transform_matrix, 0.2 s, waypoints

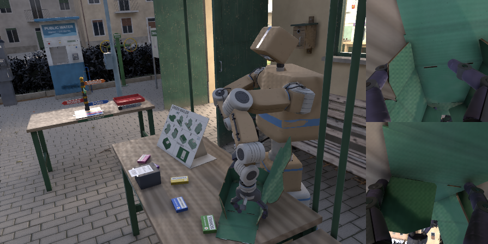R 240 165 60, 4 64 -77, -100 5 0, 123, tips 0 -71 146, 0 69 147. L 274 465 86, -11 -24 -96, 92 -40 0, 77, tips 0 40 141, 0 -54 146. Base. Camera 479 1376 800, 3 -94 -33, -100 0 -8
right matrix: -0.041 -0.999 0.036 0.240 -0.769 0.054 0.637 0.165 -0.638 -0.002 -0.770 0.060; gripper: 0.123; thumb: 0.000 -0.071 0.146; index: 0.000 0.069 0.147
left matrix: 0.388 0.916 -0.107 0.274 0.882 -0.402 -0.244 0.465 -0.267 0.001 -0.964 0.086; gripper: 0.077; thumb: 0.000 0.040 0.141; index: 0.000 -0.054 0.146
base: 0.000 0.000 0.000

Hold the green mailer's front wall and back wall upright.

right matrix: -0.039 -0.999 0.036 0.240 -0.769 0.053 0.638 0.165 -0.639 -0.003 -0.770 0.060; gripper: 0.126; thumb: 0.000 -0.077 0.145; index: 0.000 0.076 0.146
left matrix: 0.326 0.941 -0.088 0.284 0.899 -0.337 -0.279 0.467 -0.292 0.012 -0.956 0.082; gripper: 0.072; thumb: 0.000 0.036 0.134; index: 0.000 -0.053 0.147
base: 0.000 0.000 -0.001
